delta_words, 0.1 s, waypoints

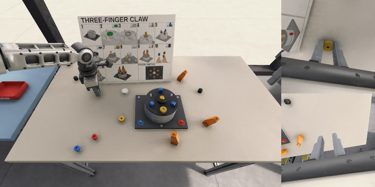R 436 294 284, 0 100 -1, 100 0 1, 22. L -204 470 385, 0 100 0, 26 0 -97, 23. Base. Head 0 52. Camera 486, 0 78 62, 100 0 0

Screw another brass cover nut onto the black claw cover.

R left 1 away 1 ccw 1 L up 1 tipaway 0 close 10 B500500500 E503499
